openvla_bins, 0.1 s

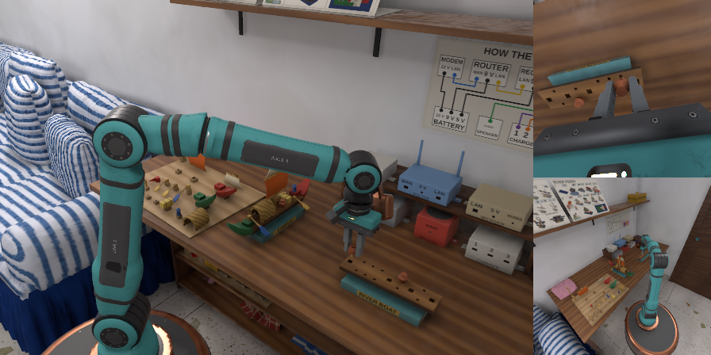R 224 184 1106, 1 88 47, -76 -30 58, 23. Base. Camera 1609, -1 -88 -48

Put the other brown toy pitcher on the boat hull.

144 135 122 128 128 128 0 128 128 128
